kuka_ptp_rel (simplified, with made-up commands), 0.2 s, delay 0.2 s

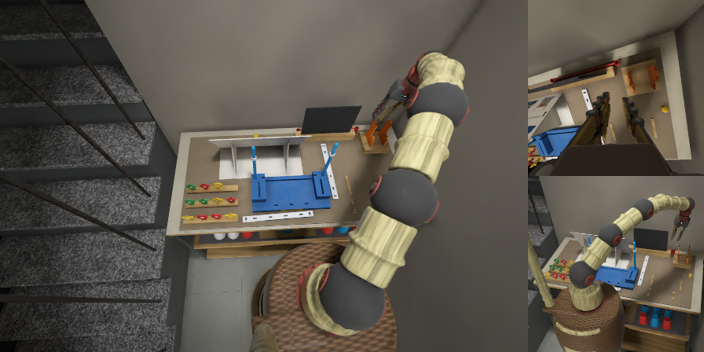R joints 37 57 11 46 12 67 -25, 706 -438 246, 9 17 -98, -29 -94 -19, 25. Torso joints 321. Base. Camera 45 176 1035, 47 -6 -88, -14 -99 0

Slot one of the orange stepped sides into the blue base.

PTP_REL {A1 -0.19, A2 0.44, A3 0.94, A4 0.04, A5 -1.08, A6 -4.23, A7 -2.26}
